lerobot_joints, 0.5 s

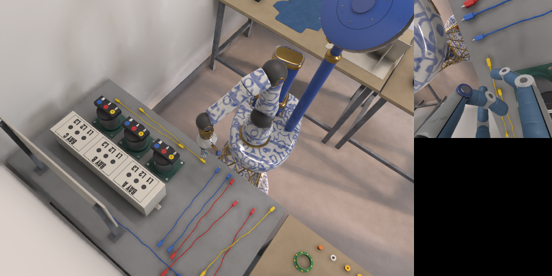R joints 8 2 -33 131 4 55 18, 279 -170 167, -7 12 -99, 47 -87 -14, 33, tips 0 28 102, 20 11 147, -20 11 147. Torso joints 511. Base. Camera 934 -1 1488, -47 -13 -87, -41 91 8
{"j1.pos": 7.7, "j2.pos": 1.7, "j3.pos": -33.0, "j4.pos": 130.8, "j5.pos": 4.4, "j6.pos": 55.2, "j7.pos": 18.2, "grip.pos": 23, "thumb_x.pos": 0.0, "thumb_y.pos": 28.0, "thumb_z.pos": 102.2, "index_x.pos": 19.9, "index_y.pos": 11.3, "index_z.pos": 146.8, "middle_x.pos": -19.9, "middle_y.pos": 11.3, "middle_z.pos": 146.8, "t1.pos": 511.2, "forward.pos": 0.0, "left.pos": 0.0, "turn_left.pos": 0.0}

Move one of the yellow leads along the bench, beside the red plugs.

{"j1.pos": 17.4, "j2.pos": 15.5, "j3.pos": -37.0, "j4.pos": 125.5, "j5.pos": 19.9, "j6.pos": 60.9, "j7.pos": 13.6, "grip.pos": 23, "thumb_x.pos": 0.0, "thumb_y.pos": 27.9, "thumb_z.pos": 102.3, "index_x.pos": 20.0, "index_y.pos": 11.9, "index_z.pos": 146.6, "middle_x.pos": -20.0, "middle_y.pos": 11.9, "middle_z.pos": 146.6, "t1.pos": 511.2, "forward.pos": 0.1, "left.pos": 0.0, "turn_left.pos": 0.0}
